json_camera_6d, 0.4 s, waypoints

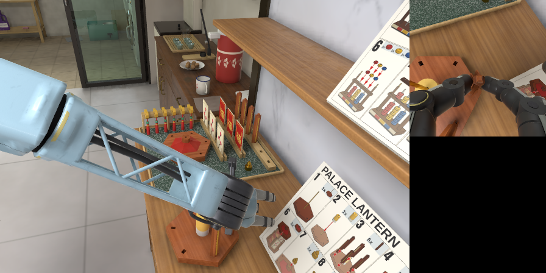R 79 184 792, 15 26 95, 98 7 -18, 8, tips 0 -17 174, 30 95 176, 0 14 177, -30 95 176. Base. Camera 1533, 3 -82 -57
{"arm": {"position": [0.079, 0.184, 0.792], "rotation": [0.110, -0.964, 0.243, 0.982, 0.068, -0.176], "gripper": 0.008, "thumb": [0.000, -0.017, 0.174], "index": [0.030, 0.095, 0.176], "middle": [0.000, 0.014, 0.177], "ring": [-0.030, 0.095, 0.176]}, "base": [0.000, 0.000, 0.000]}

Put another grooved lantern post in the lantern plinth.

{"arm": {"position": [0.080, 0.189, 0.795], "rotation": [0.110, -0.964, 0.243, 0.982, 0.068, -0.176], "gripper": 0.001, "thumb": [0.000, -0.018, 0.174], "index": [0.030, 0.095, 0.176], "middle": [0.000, 0.013, 0.177], "ring": [-0.030, 0.094, 0.176]}, "base": [0.000, 0.000, 0.000]}
